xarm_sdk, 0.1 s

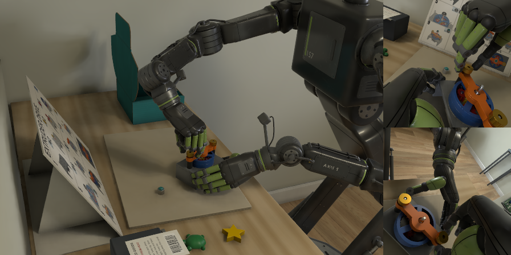R 481 42 910, -1 0 -100, -65 76 1, 16, tips 15 25 124, 15 69 126, 6 44 74, -10 40 66, -22 39 60. L 423 50 848, 41 -74 -54, -88 -48 0, 96, tips 17 15 121, 22 -111 121, 5 -110 124, -11 -103 122, -28 -104 103. Base. Camera 826 994 1529, -30 -83 -48, -95 32 5
right.set_servo_cartesian([480.8, 41.6, 910.2, 179.6, -0.4, -139.2])
right.set_gripper_position(141)
right.move_thumb(15.2, 25.2, 124.2)
right.move_index(15.3, 68.6, 125.7)
right.move_middle(6.4, 43.6, 74.4)
right.move_ring(-9.8, 39.9, 65.8)
right.move_little(-21.5, 38.8, 59.7)
left.set_servo_cartesian([423.2, 49.8, 848.4, -179.5, -57.6, -61.7])
left.set_gripper_position(850)
left.move_thumb(16.5, 15.0, 120.9)
left.move_index(22.4, -111.0, 120.6)
left.move_middle(5.4, -110.4, 124.4)
left.move_ring(-11.5, -102.8, 122.1)
left.move_little(-28.1, -103.5, 102.7)
base.move(0.0, 0.0, 0.0)

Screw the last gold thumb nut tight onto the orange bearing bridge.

right.set_servo_cartesian([481.0, 41.5, 909.1, 179.7, -0.4, -139.2])
right.set_gripper_position(128)
right.move_thumb(15.3, 27.1, 124.2)
right.move_index(15.2, 65.4, 125.7)
right.move_middle(6.2, 43.3, 74.2)
right.move_ring(-9.8, 39.8, 65.7)
right.move_little(-21.3, 38.7, 59.7)
left.set_servo_cartesian([423.2, 49.5, 848.0, -180.0, -57.6, -61.2])
left.move_thumb(14.6, 4.0, 122.9)
left.move_index(20.8, -97.0, 124.6)
left.move_middle(5.9, -98.2, 126.4)
left.move_ring(-11.0, -102.4, 122.2)
